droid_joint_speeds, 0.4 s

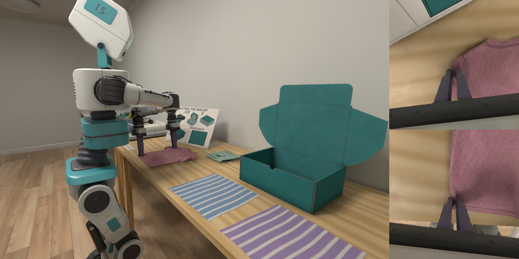R joints 80 -16 -106 92 -99 83 110, 248 118 14, 0 -10 -100, 2 -99 10, 10. L joints 90 34 -114 89 -84 59 53, 494 154 15, 1 -14 -99, 2 -99 14, 12. Torso joints 375. Base. Camera -98 -1043 405, 52 83 -20, 84 -54 0

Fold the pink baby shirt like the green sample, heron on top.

[0.00, 0.04, 0.00, 0.05, -0.01, -0.01, 0.02, 0.97, 0.00, -0.03, 0.00, 0.00, -0.01, 0.00, 0.03, 0.96, 0.000, 0.000, 0.000, 0.000]
